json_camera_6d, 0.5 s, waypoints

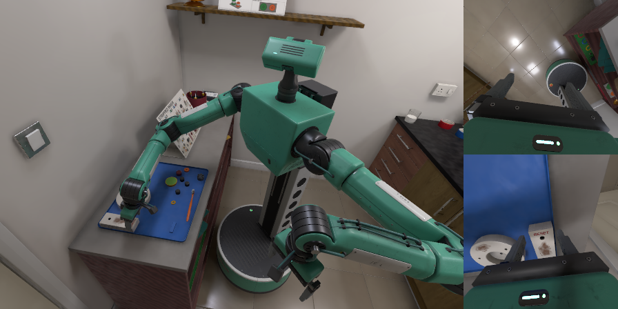R -422 279 947, -28 72 63, -16 61 -77, 67. L 143 307 569, -6 77 63, -52 -57 64, 110. Base. Camera 900, 7 -77 -63
{"right": {"position": [-0.422, 0.279, 0.947], "rotation": [0.946, 0.317, 0.059, -0.158, 0.614, -0.773], "gripper": 0.067}, "left": {"position": [0.143, 0.307, 0.569], "rotation": [-0.849, 0.290, -0.441, -0.524, -0.566, 0.637], "gripper": 0.110}, "base": [0.000, 0.000, 0.000]}

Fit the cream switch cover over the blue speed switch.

{"right": {"position": [-0.430, 0.301, 0.964], "rotation": [0.946, 0.318, 0.059, -0.158, 0.614, -0.773], "gripper": 0.067}, "left": {"position": [0.143, 0.307, 0.569], "rotation": [-0.849, 0.289, -0.441, -0.524, -0.566, 0.637], "gripper": 0.110}, "base": [0.000, 0.000, 0.000]}
